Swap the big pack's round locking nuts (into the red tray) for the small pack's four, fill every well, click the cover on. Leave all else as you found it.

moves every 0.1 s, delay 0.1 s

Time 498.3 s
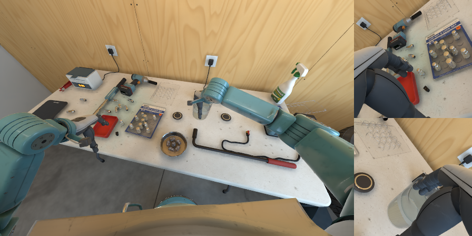C553 R524612358500600500493500600096t515488623i521606624m504606625e589573296 L422601310500600500507500400096t515512623i521394624m504394625e387593237 E496552

hold
Lm500502500
Li498500500m500519499
Li496500500m500544485
Li495500500m501555462
Lm502541456
Li498500500
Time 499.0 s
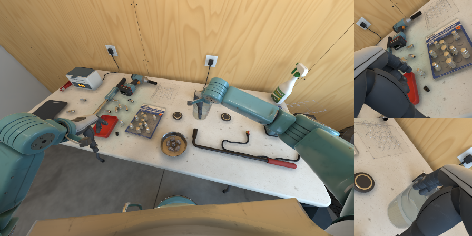C553 R524612358500600500493500600096t515488623i521606624m504606625e589573296 L422601310500600500507500400074t515512623i516395624m505452591e387593237 E496552

Lm501504487
Lm501501493
Lm500500495
Rm500498500
Ri498500500m500481499
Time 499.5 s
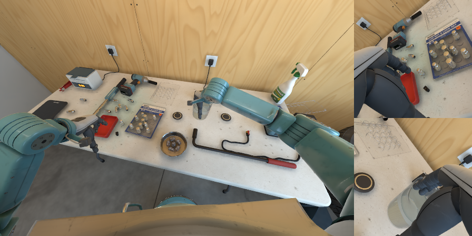C553 R524612358500600500493500600096t515488623i521606624m504606625e589573296 L422601310500600500507500400072t515512623i516395624m506456575e387593237 E496552

Ri496500500m500456485
Ri495500500m501445462
Rm502459456
Ri498500500
Rm501496487
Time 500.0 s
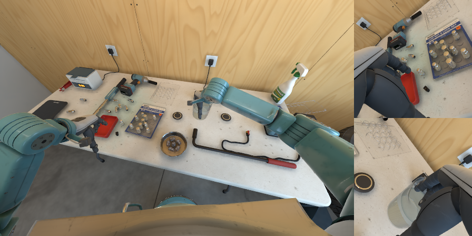C553 R524612358500600500493500600071t515488623i516604624m506544582e589573296 L422601310500600500507500400072t515512623i516394624m506456574e387593237 E496552

Rm501499493
Ri499499500m500500495
R505498499500502500500t500506501i499494501 L502504504500499500500t500494501i499505501
R514496498500506500500t500511501i500489501 L504510510500498500500t500489501i499511501
R526493496500511500500t500512501i500486501 L508519519500496500500t500488501i500512501
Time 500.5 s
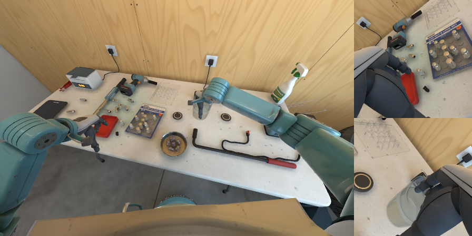C553 R526612357500600500495500600066t515491624i515601625m506544575e589573295 L422603312500600500508500400067t515509624i515398625m506456574e387593238 E496552

R538489495500515500500t500513500i500487500 L512529528500494500500t500487500i500512500
R545487494500518500500t500512500i500487500 L515535533500492500500t500488500i500513500
R548486493500520500500t500513500i500488500 L517538536501492500500t500487500i500513500
R548485493500520500500t500513500i500487500e523489488 L517539537501492500500t500487500i500513500
R547486493499519500500t500511500i500488500e522487488 L517539537501492500500t500488500i500512500
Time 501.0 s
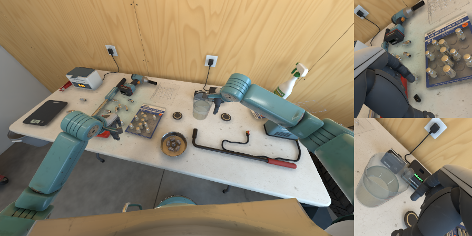C553 R550605354499600501530500595033t515513624i515578625m506544574e602569288 L430622330500600499522499402034t515487624i515421625m506456574e401601248 E496552

R548486493499519500500t500510500i500495500e521488487 L516538536501492500500t500490500i500511500
R548486493499520499500t500508500i500495500e519489487 L516537535501492500500t500491500i500505500
R547486493500520499500t500501499i500495499m500500499e518489487 L513531530501493500500t500498500i500504500
R548485493500520500500t500499500i500498500m501500500 L509522522501495500500t500497500
R548485492499520500500t500501500i500499500 L505513512t500499500
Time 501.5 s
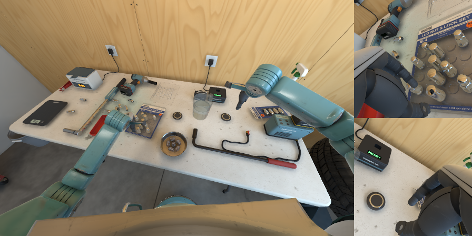C553 R573598350500600500559500581019t515522624i515569625m506544574e611564282 L437638345500600499533499406019t515477624i515430625m506457574e413603256 E496552

R548485493499520499500t501508499i501494499m500500499 L502505504501499500500t501493498i501508498m500500498
R547486493500519499500t500502500i500499500m499500500 L500501501t500498500i500502500m501500500
R546486493500519500500t500503500i500497500 Lt500493499i500506499m500500499
R539489494500516500500t499498501i499503501m500500501 Lt499502501i499497501m500500501
R529492496500512499500
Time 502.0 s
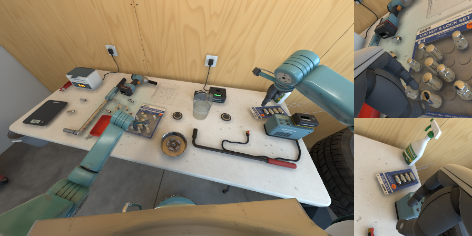C553 R598590347499600500584501554015t516525624i516567625m506543574e619558275 L438640347500600500535500406010t516471624i516436625m506457573e416603258 E496552

R516495498500507499500
R506498500
R501500500
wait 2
L500502500
L500505500
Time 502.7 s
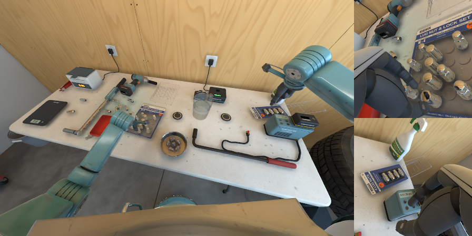C553 R605588346500600500588500547017t515524625i515569626m506543574e621556273 L438640347500600500535500406015t515474624i515433625m506457574e416603258 E496552

L501509500
L501512499t500498500i500501500
L500512499t500494500i500505500
L500509500
L500505501t500495500i500505500
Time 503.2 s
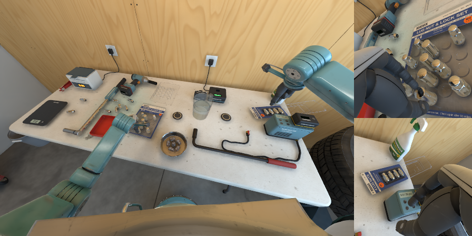C553 R605588346500600500588500547017t515524625i515569626m506543574e621556273 L438645347500600500535500406012t515472625i515434626m506457574e417604257 E496552

Lt500495500i501506500
Lt500498499i500503499
Lt501493498i501507498m500500498
Lt501489496i502511496m500500497
Lt501487496i502512496m500500497
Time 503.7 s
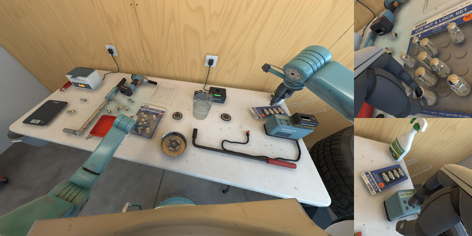C553 R605588346500600500588500547017t515524625i515569626m506543574e621556273 L438646347500600500535500406007t515469624i515438626m506456574e417604257 E496552

Lt501487496i502513496m500500497
Lm500500497
Lt502487496i502513496m500500497
L500496500t502486496i502514496m500500497
L500491500i502514495m500500497
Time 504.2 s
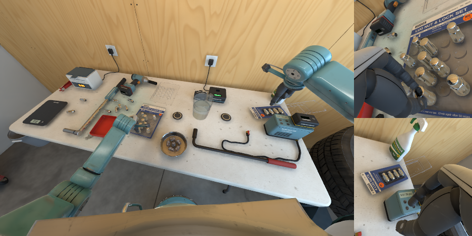C553 R605588346500600500588500547017t515524625i515569626m506543574e621556273 L438646347500600500535500406005t515467624i516439625m506456568e417604257 E496552

L499482500m500500497
L498472500t502485495i503515495m500500497
L488470503500503500500t502484495m500500497
L474476507500506500500t502483494i503516494m500499498
L459486511501508500500
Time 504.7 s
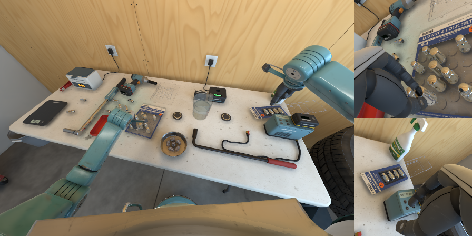C553 R604588346500600500588500547017t515524625i515569626m506543574e620556273 L434635348500600500532500405005t515467624i516439625m507456564e412601259 E496552

L450495514501510500500m500499499
L446500515501511500500
L446502515501512500500
L446504514501512500500
L446506514501511500500
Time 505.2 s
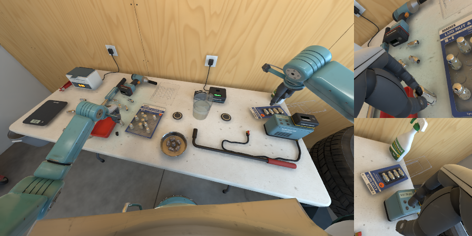C553 R605588346500600500588500547017t515524625i515569626m506543574e621556273 L410633355500600501515501401005t515467624i516439625m507455563e399595260 E496552

L453508512501509501500
L465509509502507501500
L480507505501505500500
L492502502
hold
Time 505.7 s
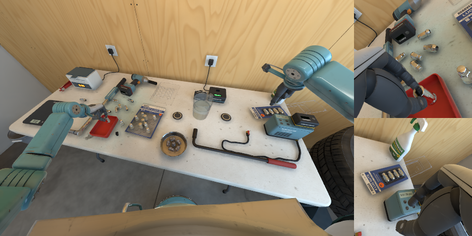C553 R605588346500600500588500547017t515524625i515569626m506543574e621556273 L389637361500600503499503400005t515467624i516439625m507455563e392587264 E496552

hold
hold
hold
L500507502
L499514502
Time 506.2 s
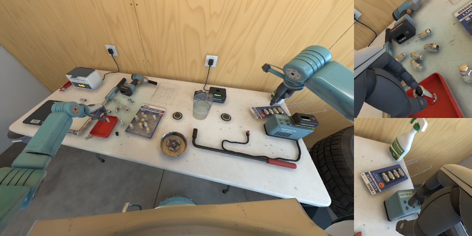C553 R605588346500600500588500547017t515524625i515569626m506543574e621556273 L389638361500600503499503400005t515467624i516439625m507455563e393587264 E496552

L498518502
L499518501t502488497i501512496
L500514500t501496499i500504499
L500509500t500501500i500499500
Lt500501500
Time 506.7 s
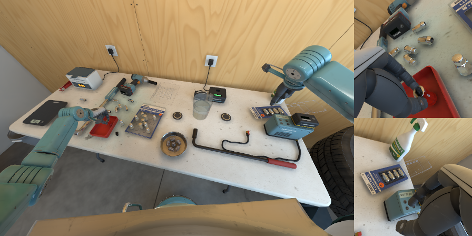C553 R605588346500600500588500547017t515524625i515569626m506543574e621556273 L388646361500600503499503400007t515468624i516438626m507455563e395588266 E496552

Lt500502500i501498500
Lt500502500i500498500
Lt500504500i500496500
Lt500503500i500497500
hold
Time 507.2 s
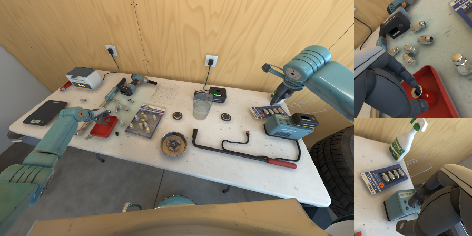C553 R605588346500600500588500547017t515524625i515569626m506543574e621556273 L388646361500600503499503400012t515472624i516434626m507455563e395588266 E496552

Lm500501505
L500496500i499500500m500502507
L501492500t500501500m500501508
L507486499500498500500m500500506
L516483498500496500500i499499500m500500502
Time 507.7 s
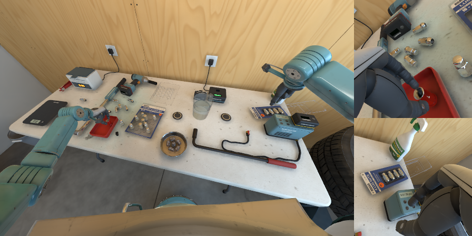C553 R605588346500600500588500547017t515524625i515569626m506543574e621556273 L390643361500600503500503400014t515473624i515433626m507457571e395588265 E496552

L529484497500494500500t500501500m500500502
L542489495499492500500m500500502
L550493495499490500500
L554497494499489500500
L556500494499489500500e528514503
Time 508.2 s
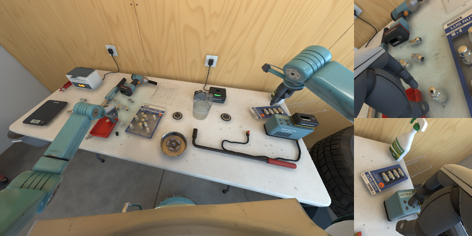C553 R605588346500600500588500547017t515524625i515569626m506543574e621556273 L412637359500600502516502401015t515474624i515432626m507457574e403595262 E496552

L556502494499489500500
L553504495499490499500
L547506495499491499500
L535506496499493500500
L523505497499495500500
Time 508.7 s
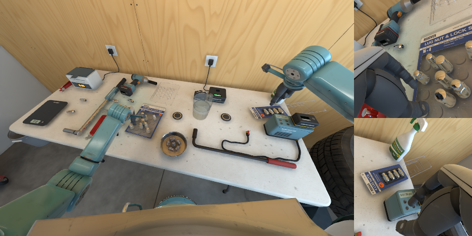C553 R605588346500600500588500547017t515524625i515569626m506543574e620556273 L436639356500600501532501405015t515474624i515432626m507457574e416600264 E496552

L511503499
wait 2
L500500500
L500501500
L500503500
L500507499
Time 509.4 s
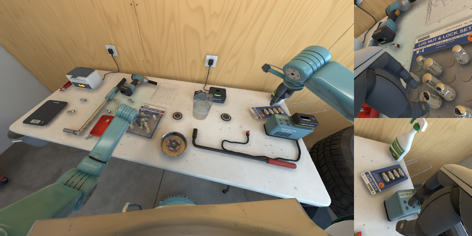C553 R605588346500600500588500547017t515524625i515569626m506543574e621556273 L440641356500600500535500406015t515474624i515432626m507457574e421601265 E496552

L500511499
L500513500t500497500i500504500
L500511500t500495500i500506500
L500507500i500507500
L500503500t500496500i501507500
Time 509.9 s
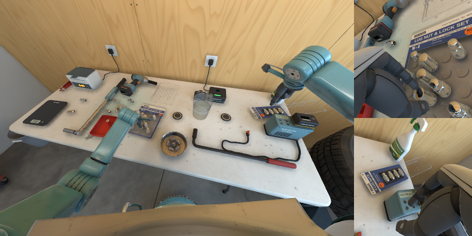C553 R605588346500600500588500547017t515524625i515569626m506543574e621556273 L440646356500600500535500406011t515472624i515435626m507457574e422602264 E496552

Lt500496500i500503499
Lt501497499i501506498
Lt501490497i502511496m500500498
Lt502485495i503517494m500500497
Lt502483494i503517494m500500497
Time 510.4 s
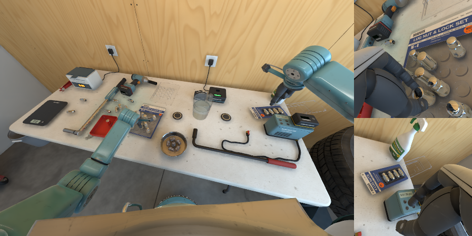C553 R605588346500600500588500547017t515524625i515569626m506543574e621556273 L440646356500600500535500406007t515469624i516439625m507456573e422602264 E496552

Lm500500497
Lt501484495m500500497
L500499500t500491498i501511497m500500497
L500493500t500494499i501508498m500500497
L499486500m500500497
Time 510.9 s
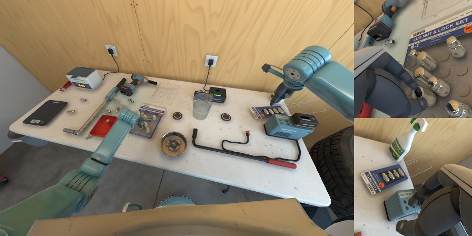C553 R605588346500600500588500547017t515524625i515569626m506543574e621556273 L440646355500600500535500406007t515469624i515439625m507456568e422602264 E496552

L498475500i501507498m500500497
L495468500t501491498i501508498m500500497
L480472499500498501500t502489497i502510497
L462483497500496501500t502488496i502512496m500499498e476495496
L450493496501496500500t502486496i502513496
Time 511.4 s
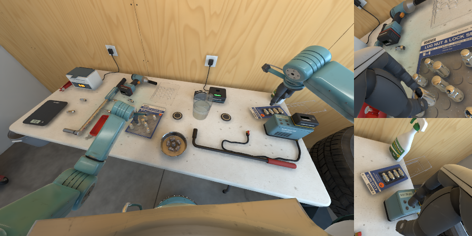C553 R604588346500600500588500547017t515524625i515569626m506543574e620556273 L434633355499600500537501407007t515469624i516439626m507456564e416600265 E496552

L446498495501496500500t502485495i502515494
L445502495500495500500t502484495i503516494
L444503496500495500500
L444505496501495501500
L446506496501495501500
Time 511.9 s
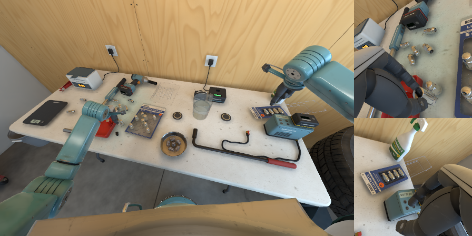C553 R605588346500600500588500547017t515524625i515569626m506543574e621556273 L408633353500600501544501410007t515469624i517440625m507455563e405598260 E496552

L454508496501496501500
L465510497501497501500
L481507498
hold
L500500500500500500500
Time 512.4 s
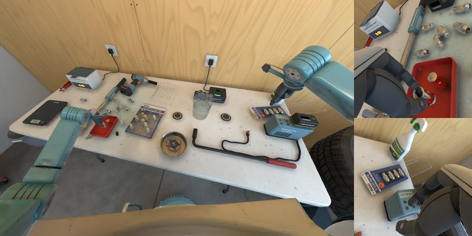C553 R605588346500600500588500547017t515524625i515569626m506543574e621556273 L386637351498600503549503413007t515469624i517440625m507455563e397595256 E496552

hold
hold
L501506501t503484495i501516494
L501512501
L501517500
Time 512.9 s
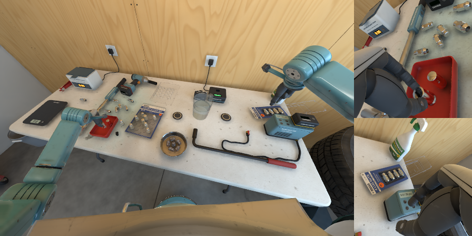C553 R605588346500600500588500547017t515524625i515569626m506543574e621556273 L387639352498600503549503413007t515469624i516440625m507455563e398596256 E496552

L501518500t502487496i502512496
L500514500t501496499i501504499
L500508500t499500500i500499500
L500504500t499501500i500499500
Lt500502500i500499500
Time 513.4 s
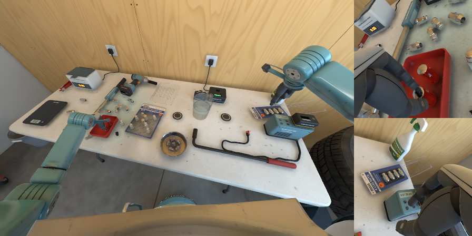C553 R605588346500600500588500547017t515524625i515569626m506543574e621556273 L387646352498600503549503413009t515470624i515438626m507455563e400597256 E496552

Lt500503500i500498500
Lt500504500i500497500
Lt500502500
hold
Lt500499500
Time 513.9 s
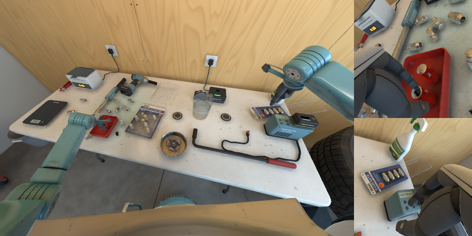C553 R605588346500600500588500547017t515524625i515569626m506543574e621556273 L387646352498600503549503413014t515474624i515435626m507455563e400597256 E496552

L500499500i500498500m500501503
L500493500m500501506
L501487500t500501500
L508483501501496499500m499499505
L516482503503491498500m499499504
L526487505504487497500e516507506
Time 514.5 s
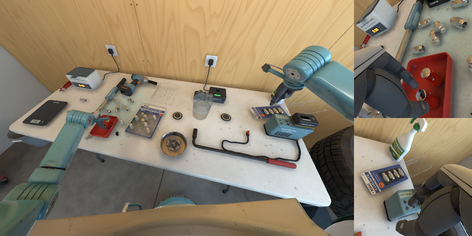C553 R605588346500600500588500547017t515524625i515569626m506543574e621556273 L388641352499600503551503414015t515474624i516433626m507456569e400597256 E496552

L533493506505484496500m500500502e524509508
L536496507505482496500m500500502e531510510
L537498507505481496500e534509511
L537499507505481496500
L537500507505482496500m500501501e530503512
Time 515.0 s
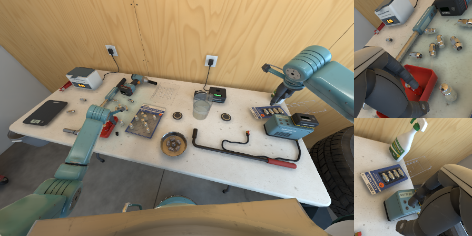C553 R605588346500600500588500547017t515524625i515569626m506543574e621556273 L407637356504599514577506436015t515474624i516432626m506456573e417602262 E496552

L537500507506482496500e522498514
L537501507506482496500m500501501e517495516
R500500500 L537502507505482496500e517493518
L537503507505481496500e519491520
L537503507505481496500e524490520
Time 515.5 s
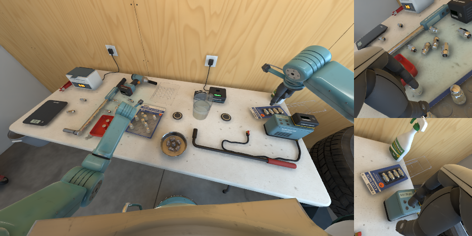C553 R605588346500600500588500547017t515524625i515569626m506543574e621556273 L427638360504597525594505466014t515474624i516432626m506457574e428599270 E496552

L535504507505482496500e530490517
L530506505505485496500e529491513
L522506504503489497500e520491510
L512504502e509494506
hold
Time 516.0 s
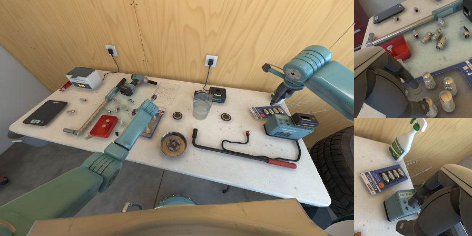C553 R605588346500600500588500547017t515524625i515569626m506543574e620556273 L442640363502594534600501492014t515474624i516432626m506457574e439595277 E496552

L500500500501500500500
hold
hold
L500504501
L500507501e497498503
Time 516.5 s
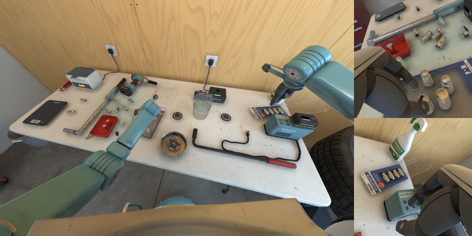C553 R605588346500600500588500547017t515524625i515569626m506543574e621556273 L443640363502594535600501494014t515474624i516432626m506457574e440595277 E496552

L500510502e495497504
L499513501t500498500i500504500e497497503
L499512500499500499500t500495500i500506500e500499501
L499507500i500506500
L500504500t500496500i500507500
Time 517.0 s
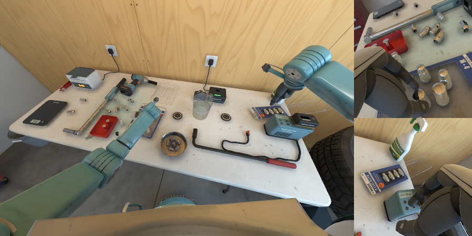C553 R605588346500600500588500547017t515524625i515569626m506543574e621556273 L443646364502594534600500494011t515472624i516435626m506457574e439594278 E496552

Lt500501500i500502499
Lt500495498i501508497m500500499
Lt501487496i502513495m500500497
Lt502482494i503516494
Lt502483495m500500497
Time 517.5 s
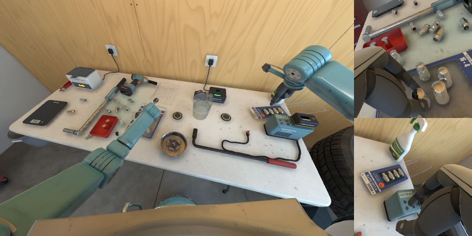C553 R605588346500600500588500547017t515524625i515569626m506543574e621556273 L443647364502594534600500494007t515470624i516440625m506457573e439594278 E496552

Lm500500497
Lm500500497
L500498500m500500497
L500493500
L500487500m500500497
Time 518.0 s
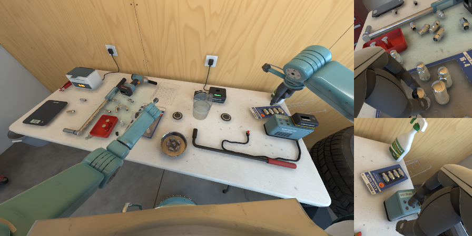C553 R605588346500600500588500547017t515524625i515569626m506543574e621556273 L443646364502594534600500494006t515469624i517440625m506456568e439594278 E496552

L500475500
L497465500500501500500m500500497
L488460499500504500500
L477460496500507501500
L463468494500511501500m500499498e459504489
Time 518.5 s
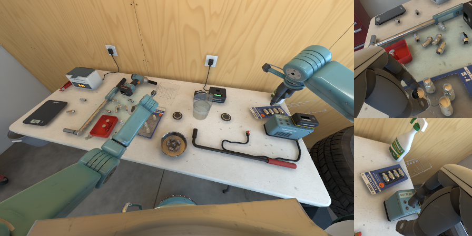C553 R605588346500600500588500547017t515524625i515569626m506543574e620556273 L441632363504594534600500491006t515469624i517440625m506456565e435594278 E496552

L453478492500515501500e449503483
L446487492500517500500e446502476
L444493491500518500500e447499472
L444499491501518501500e449495470
L444503491501518501500
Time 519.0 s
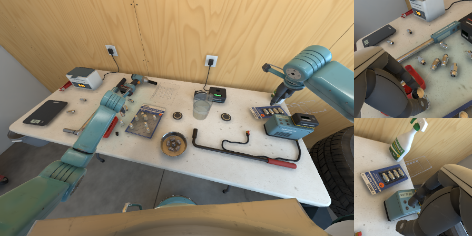C553 R605588346500600500588500547017t515524625i515569626m506543574e621556273 L413621359512594532592501461007t515469624i517440625m506455563e404595265 E496552

L445508491500518500500
L446512491500517500500
L449520492501516501500
L454526493501514501500
L467529495500510500500
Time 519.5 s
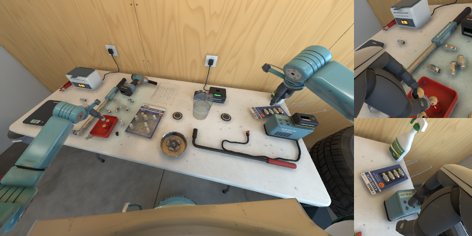C553 R605588346500600500588500547017t515524625i515569626m506543574e621556273 L387627355520594528577502436007t515469624i517440625m506455563e388589253 E496552

L480527496500506500500
L491518498
hold
hold
hold
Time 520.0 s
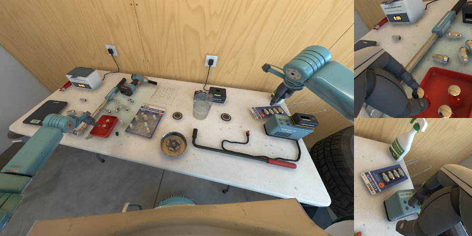C553 R605588346500600500588500547017t515524625i515569626m506543574e621556273 L377637353523594525570503428007t515469624i517440625m506455563e385588250 E496552

Lt503484495
L500501500
L500506500
L500512500
L499516500
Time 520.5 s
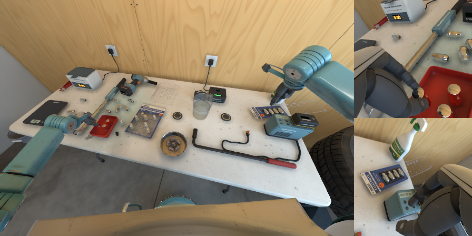C553 R605588346500600500588500547017t515524625i515569626m506543574e621556273 L377640353523594526570503428007t516469624i517440625m506455563e386589250 E496552

L499518500t502488496i501511496
L500514500t500496499i500504499
L501509500t500501500i500499500
Lt500501500
Lt500502500i500499500
